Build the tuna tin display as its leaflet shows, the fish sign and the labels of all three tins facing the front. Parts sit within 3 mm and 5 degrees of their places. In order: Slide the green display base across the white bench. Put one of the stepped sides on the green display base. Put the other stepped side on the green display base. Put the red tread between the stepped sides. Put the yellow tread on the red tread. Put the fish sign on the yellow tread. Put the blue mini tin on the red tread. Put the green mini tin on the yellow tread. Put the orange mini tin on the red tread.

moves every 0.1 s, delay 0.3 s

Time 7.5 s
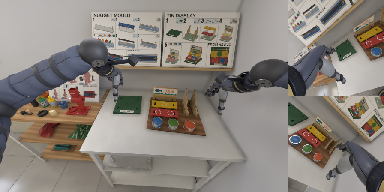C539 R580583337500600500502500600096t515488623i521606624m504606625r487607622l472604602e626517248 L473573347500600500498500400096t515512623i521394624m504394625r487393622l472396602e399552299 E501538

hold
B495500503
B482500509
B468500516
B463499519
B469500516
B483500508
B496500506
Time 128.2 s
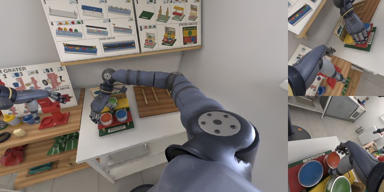C544 R450622333501600500443501418071t515504624i521590625m504590625r487590622l473588609e538577348 L400595321500600500460500408096t515512623i521394624m504394625r487393622l472396602e383566224 E455544

R529492481500509500500e536493498
R534491488500513500500e543492495
R540488499500518500500e553484492
R546485510499523500500
R553482516499527500500
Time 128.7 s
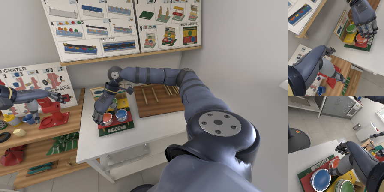C544 R460615326501600500435501424071t515504624i521590625m504590625r487591622l473588609e549573348 L400595322500600500460500408096t515512623i521394624m504394625r487393622l472396602e383566224 E455544

R558480519500529500500
R560479520500530500500
R559479520500530500500
R554481521500528500500
R546483524500525500500
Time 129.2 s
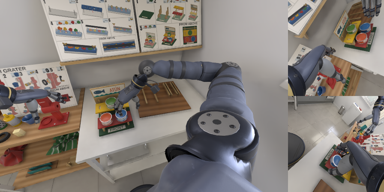C544 R486606332500600500408500462071t515504624i521590625m504590625r487591622l473588609e582560337 L400595321500600500460500408096t515512623i521394624m504394625r487393622l472396602e383566224 E455544

R536486529500520500500
R525489535500516499500
R515493534500511499500
R507496525500506499500
R502498514
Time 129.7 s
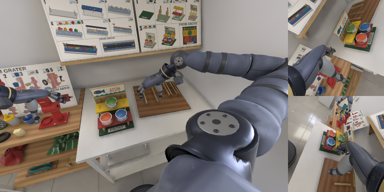C544 R511597345499600500400499507071t515504624i521590625m504590625r487591622l473588609e606544313 L400595322500600500460500408096t515512623i521394624m504394625r487393622l472396602e383566224 E455544

R501499505501501500500
hold
hold
hold
hold
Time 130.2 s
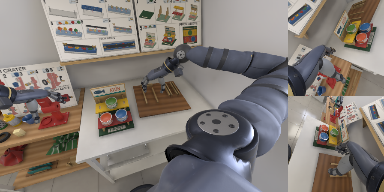C544 R514595354500600500401500515071t515504624i521590625m504590625r487591622l473588609e606544312 L400595321500600500460500408096t515512623i521394624m504394625r487393622l472396602e383566224 E455544

hold
hold
hold
hold
hold
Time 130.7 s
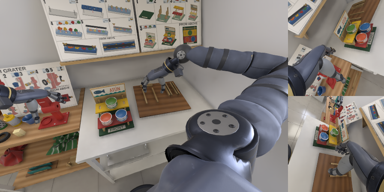C544 R514595354500600500401500515071t515504624i521590625m504590625r487591622l473588609e606543312 L400595321500600500460500408096t515512623i521394624m504394625r487393622l472396602e383566224 E455544

hold
hold
hold
hold
hold
